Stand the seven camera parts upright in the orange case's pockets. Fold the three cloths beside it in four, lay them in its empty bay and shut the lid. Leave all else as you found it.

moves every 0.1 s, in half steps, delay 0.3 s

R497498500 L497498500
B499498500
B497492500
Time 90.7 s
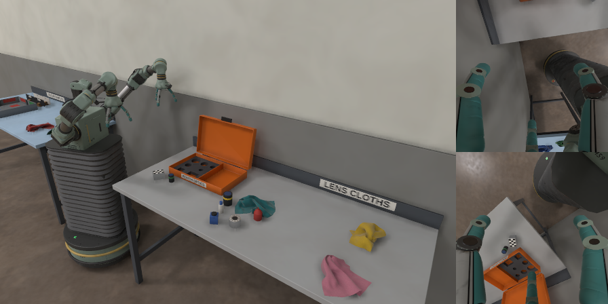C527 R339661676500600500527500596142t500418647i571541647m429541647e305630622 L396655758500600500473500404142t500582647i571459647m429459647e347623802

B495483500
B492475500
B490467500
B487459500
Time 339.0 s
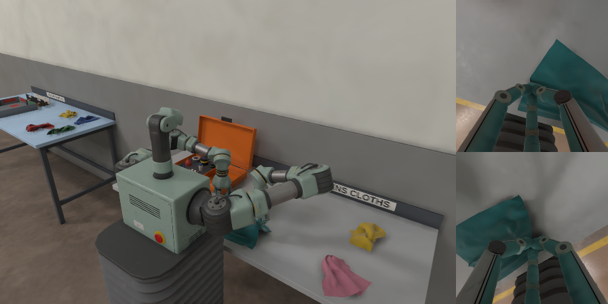C527 R537726520502600498473499404000t500492644i505503643m494506644e577641471 L495726566498600502597501524000t500508647i506496647m494496647e432654591

hold
Li495503497
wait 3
Li495503497
hold
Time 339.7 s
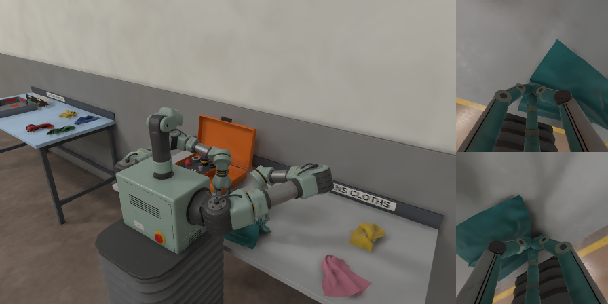C527 R537726520502600498473499404000t500492644i505503643m494506644e577641471 L495726566498600502597501524000t500508647i506497647m494497647e432654591

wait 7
Lm505503497
hold
hold
hold
hold
hold
hold
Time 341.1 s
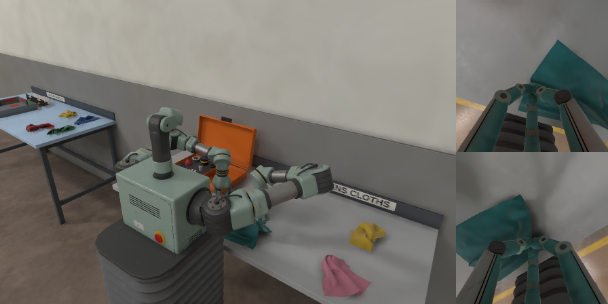C527 R537726520502600498473499404000t500492644i505502642m494506644e577641471 L495726566498600502597501524000t500508647i506497647m494497647e432654591

hold
hold
hold
hold
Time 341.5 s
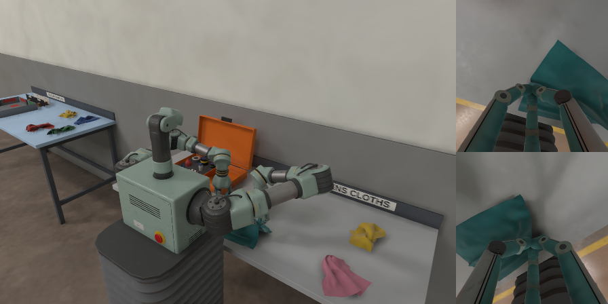C527 R537726520502600498473499404000t500492644i505502642m495506644e577641471 L495726566498600502597501524000t500508647i506497647m494497647e432654591

hold
hold
hold
Ri488494492 Lm504503497
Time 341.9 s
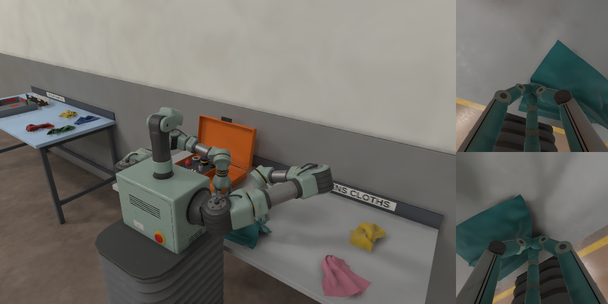C527 R537726520502600498473499404000t500492644i505502642m495506644e577641471 L495726566498600502597501524000t500508647i506497647m494497647e432654591

hold
hold
hold
hold
Li496503497
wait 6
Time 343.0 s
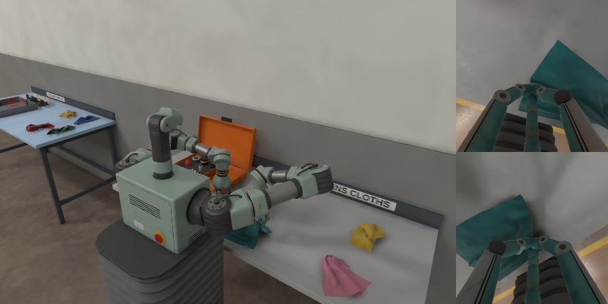C527 R537726520502600498473499404000t500492644i504501642m495506644e577641471 L495726566498600502597501524000t500508647i507497647m493497647e432654591

hold
hold
hold
hold
hold
Lt500497498
hold
Li496502498
hold
Lm505503497
Lt500496498
hold
hold
hold
hold
hold
hold
hold
hold
hold
hold
hold
hold
hold
hold
hold
hold
Ri488494492
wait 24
L497498498m504503498
L497500498t500506500i505497500m495498500
R497500498 L495504496500498500500t500519501i520488501m480489501
L494508495500496500500t500529500i527484500m474485500
R496502499 L491514495500494500500t500523500i525485500m475485500
L489518494500494500500t500516499
R496502499 L488522493500492500500i507496500
R496504499 L489524491500492500500
